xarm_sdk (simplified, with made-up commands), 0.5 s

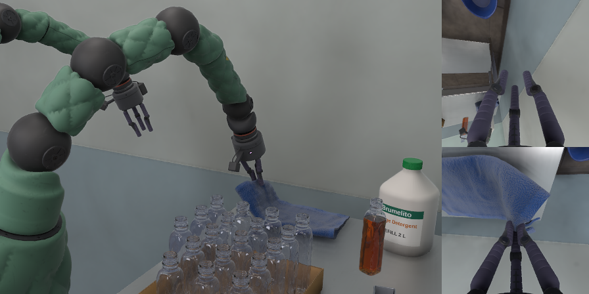R 612 -482 95, 31 -19 -93, -27 92 -28, 8. L 721 -80 182, 29 -28 -91, 85 52 11, 32. Camera -854 -816 621, 92 28 -28, 30 -95 2
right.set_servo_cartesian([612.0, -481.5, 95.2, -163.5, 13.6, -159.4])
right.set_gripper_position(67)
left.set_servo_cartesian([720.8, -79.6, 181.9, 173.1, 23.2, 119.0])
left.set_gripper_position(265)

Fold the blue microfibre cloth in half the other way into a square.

right.set_servo_cartesian([593.5, -573.2, 151.4, -163.6, 13.5, -159.4])
right.set_gripper_position(42)
left.set_servo_cartesian([720.9, -79.3, 181.8, 173.1, 23.2, 119.0])
